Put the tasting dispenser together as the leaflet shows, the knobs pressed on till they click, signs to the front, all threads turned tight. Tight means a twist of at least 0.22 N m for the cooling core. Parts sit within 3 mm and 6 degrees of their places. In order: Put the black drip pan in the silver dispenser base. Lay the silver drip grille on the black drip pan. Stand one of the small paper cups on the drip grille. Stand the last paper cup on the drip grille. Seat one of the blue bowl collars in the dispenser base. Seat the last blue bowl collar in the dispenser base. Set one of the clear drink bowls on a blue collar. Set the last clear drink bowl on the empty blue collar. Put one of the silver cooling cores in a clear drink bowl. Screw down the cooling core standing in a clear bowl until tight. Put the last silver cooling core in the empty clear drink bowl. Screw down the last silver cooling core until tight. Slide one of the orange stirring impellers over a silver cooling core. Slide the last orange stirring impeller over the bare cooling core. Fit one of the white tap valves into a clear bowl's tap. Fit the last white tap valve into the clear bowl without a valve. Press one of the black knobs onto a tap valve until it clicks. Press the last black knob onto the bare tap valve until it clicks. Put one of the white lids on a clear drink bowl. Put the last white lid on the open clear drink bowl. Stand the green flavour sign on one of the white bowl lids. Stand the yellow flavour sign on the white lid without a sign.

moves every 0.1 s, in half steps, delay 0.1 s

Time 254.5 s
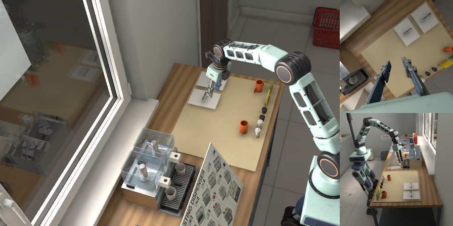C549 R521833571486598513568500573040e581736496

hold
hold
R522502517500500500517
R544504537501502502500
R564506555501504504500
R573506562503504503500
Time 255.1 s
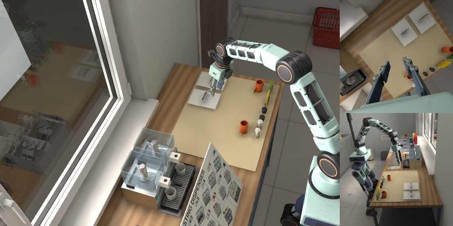C549 R526834575486598514569500572051e583736498

R579506566
R579506566503502501500
R579506566503504503500
R576506565503504503500
R579506566503504503500
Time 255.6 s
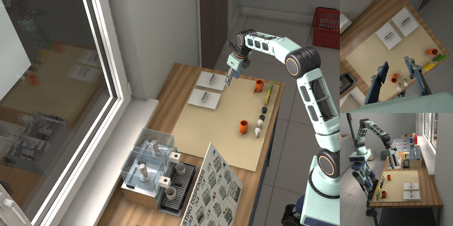C549 R547835593484597516571500570057e593739506

R577506567
R579506566503504501500
R578508564503504503500
R579508566505504502500
R579512566
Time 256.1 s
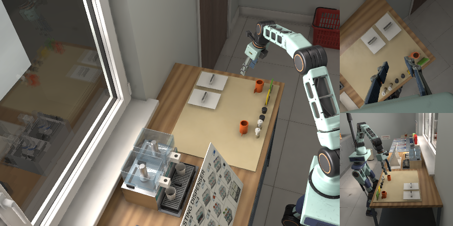C549 R568837611482597519573500568057e603746516

R570530561503502501500
R562554551503504503500
R541578534
R520592518
R505594507
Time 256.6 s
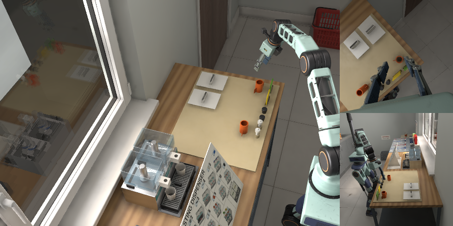C549 R586848625481596521575501566057e611760526

R501588502
R500568500
R499544498
R499520498
hold
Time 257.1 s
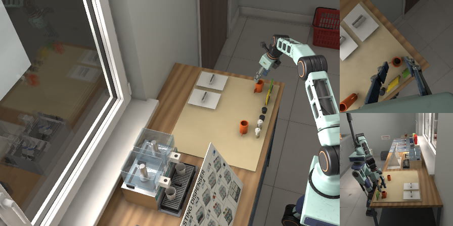C549 R587869626481596522575500566057e611769530

hold
hold
hold
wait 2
R498516501
R498532501500502500500
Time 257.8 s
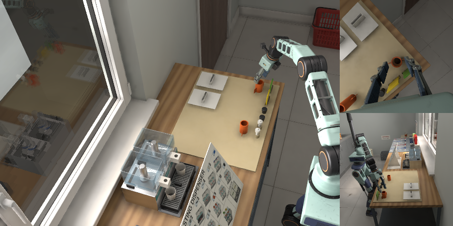C549 R587870626481596522575500566057e611769530

R498540501
R498536501
R500526500
R500518500
R500510500
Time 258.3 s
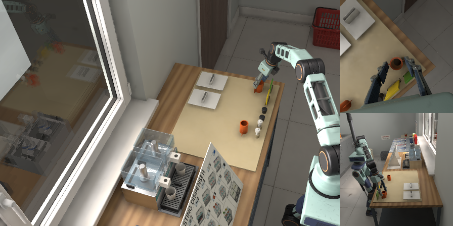C549 R587879626481596522576500565057e611775532

hold
hold
hold
R500500500500500500460
R500500500500500500460
R500500500500500500460
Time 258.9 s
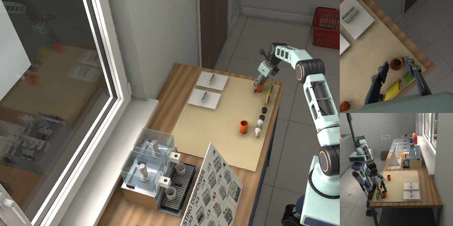C549 R587880626481596522576500565051e611775532

R502500499500500500460
R502500499500500500490
R500500500500500500490
R500500500500500500490
hold
R500500500
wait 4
R500476500
R494454496
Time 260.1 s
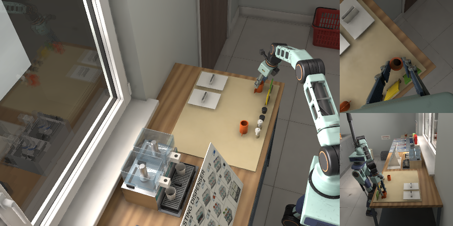C549 R587880626481596522576500565040e611775532

R476442477500498500500
R454448453500496500500
R437450436500494500500
R432458428497492499500
R431464426497492499500
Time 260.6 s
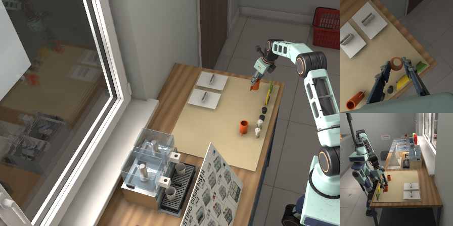C549 R578866617480595523574500567040e607759525

R428466425498492501500
R428464425498492501500
R426462425498494501500
R429462427497494499500
R429464427497492499500
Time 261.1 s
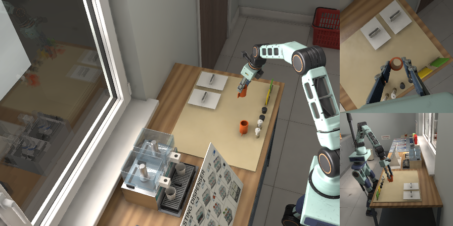C549 R558856597479595521569500572040e599743512

R429464427500492500500
R426464425500492500500
R426462425498492501500
R426464425498494501500
R429464427500494500500
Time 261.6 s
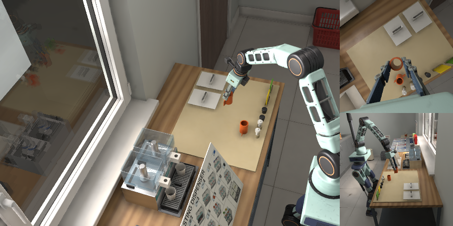C549 R538846576477596519564500577040e592733499

R429464427500492500500
R429464427498492501500
R428464425498492501500
R429464427500494500500
R426462425500494500500
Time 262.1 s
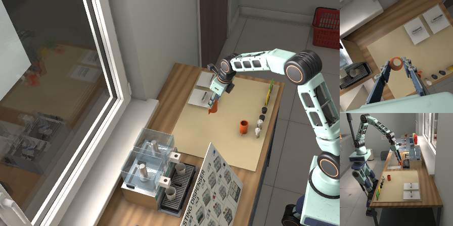C549 R518836556476596517559500581040e586727486

R429464427498492501500
R429464427498492501500
R427464427500494500500
R428464425500494500500
R429464427500492500500
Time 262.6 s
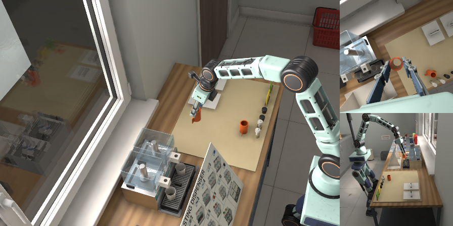C549 R498826535475596516553500585040e580725476

R427464427500492500500
R427466427500492500500
R426464425498492501500
R428462425499494503500
R428464425501494502500
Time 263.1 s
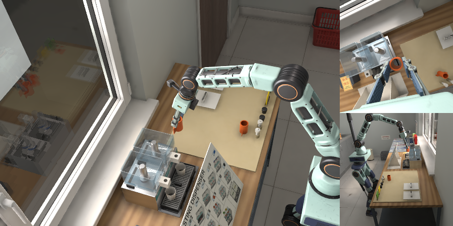C549 R478816515475596514547500588040e573727470

R428464425500492500500
R427464427500492500500
R427464427501492502500
R426466425501494502500
R426470424498494501500
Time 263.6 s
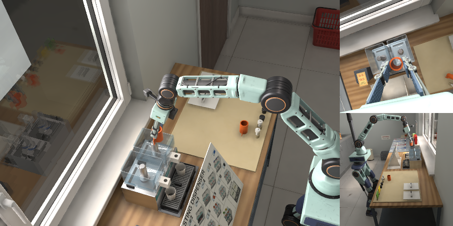C549 R458806494474596512541500591040e561734463

R430484428498492501500
R445528446501494502500
R462570463501496502500
R483588483
R497584497
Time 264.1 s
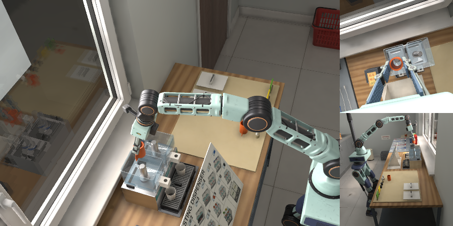C549 R442809477473596511537500593040e547749458

R501564502
R501542502
R503520501
hold
hold
